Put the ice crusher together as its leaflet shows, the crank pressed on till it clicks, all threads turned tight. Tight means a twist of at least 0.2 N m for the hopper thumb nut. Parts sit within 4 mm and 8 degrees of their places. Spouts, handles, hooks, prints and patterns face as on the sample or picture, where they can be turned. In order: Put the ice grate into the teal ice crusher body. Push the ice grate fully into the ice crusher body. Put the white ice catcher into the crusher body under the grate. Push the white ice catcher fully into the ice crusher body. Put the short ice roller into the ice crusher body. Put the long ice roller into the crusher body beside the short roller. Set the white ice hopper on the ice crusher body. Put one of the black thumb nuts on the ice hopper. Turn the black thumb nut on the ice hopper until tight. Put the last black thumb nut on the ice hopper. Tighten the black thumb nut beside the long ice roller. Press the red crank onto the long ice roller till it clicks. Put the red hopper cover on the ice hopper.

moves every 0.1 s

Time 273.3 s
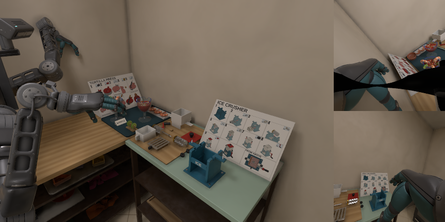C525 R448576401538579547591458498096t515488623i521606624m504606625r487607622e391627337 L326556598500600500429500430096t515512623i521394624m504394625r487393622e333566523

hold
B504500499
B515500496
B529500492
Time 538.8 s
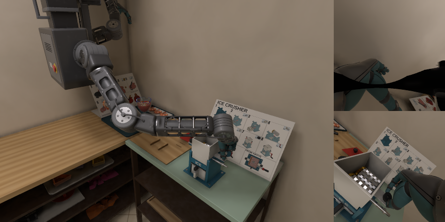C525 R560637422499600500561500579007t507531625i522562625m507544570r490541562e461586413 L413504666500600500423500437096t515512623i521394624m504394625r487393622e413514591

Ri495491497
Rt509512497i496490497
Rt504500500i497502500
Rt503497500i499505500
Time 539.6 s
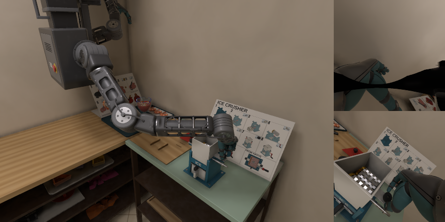C525 R560637422499600500561501579015t508526625i522569625m507544570r490541562e461586413 L413504666500600500423500437096t515512623i521394624m504394625r487393622e413514591

Rt486508500i512493500
Rt494509499i506492499
Rt502510499i498490498
Rt509512499i494489498
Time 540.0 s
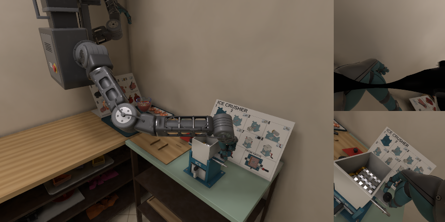C525 R560637422499600500561501579001t500536624i529559624m507544570r490541562e461586413 L413504666500600500423500437096t515512623i521394624m504394625r487393622e413514591

Rt510507500
Rt510506500
Rt510506499i495493497
Rt510507499i494493497
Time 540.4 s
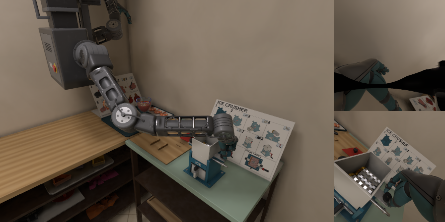C525 R560636422499600500561500579003t503534625i527560625m507544570r490541562e461586413 L413504666500600500423500437096t515512623i521394624m504394625r487393622e413514591

Rt511507498i494493497
Rt512508498i494493497
Rt512509497i494492497
Rt512510497i495491497
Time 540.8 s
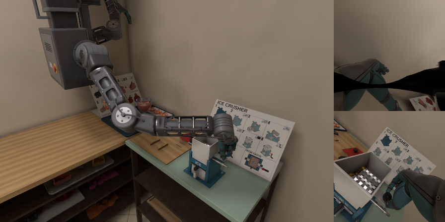C525 R560636422499600500561501579009t509530625i519563625m507544570r490541562e461586413 L413504666500600500423500437096t515512623i521394624m504394625r487393622e413514591

Ri496491497
Rt505501500i496501500
Rt503499499i498503499
Rt502497499i499505499
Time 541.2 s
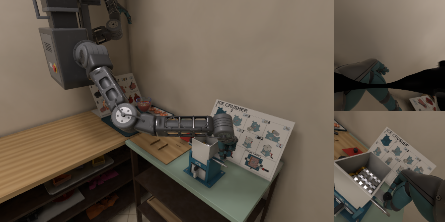C525 R560637422499600500561501579012t514527625i515566625m507544570r490541562e461586413 L413504666500600500423500437096t515512623i521394624m504394625r487393622e413514591

Rt499497499i502504499
Rt493499500i507502500
Rt487503500i512497500
Rt486507500i514493500
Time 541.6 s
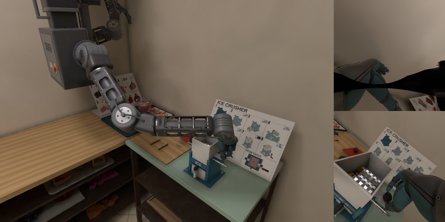C525 R560637422499600500561501579014t505527625i525568625m507544570r490541562e461586413 L413504666500600500423500437096t515512623i521394624m504394625r487393622e413514591

Rt491508500i509492500
Rt499509500i502491500
Rt506511499i495490498
Rt509512499i493489497
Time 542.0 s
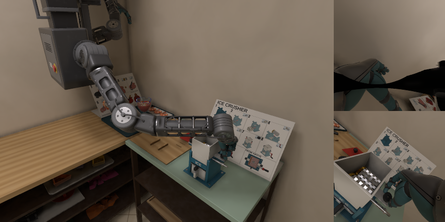C525 R560637422499600500561501579001t501535625i529559625m507544570r490541562e461586413 L413504666500600500423500437096t515512623i521394624m504394625r487393622e413514591

Rt510507500i495493498
Ri496493498
Rt511507499i496493498
Rt511507498i494493497
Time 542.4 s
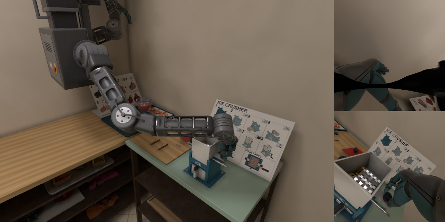C525 R560636422499600500561501579003t503534625i526560626m507544570r490541562e461586413 L413504666500600500423500437096t515512623i521394624m504394625r487393622e413514591

Rt512507497i494493496
Rt512509497i493492496
Rt512510497i494491497
Rt511511497i495491497
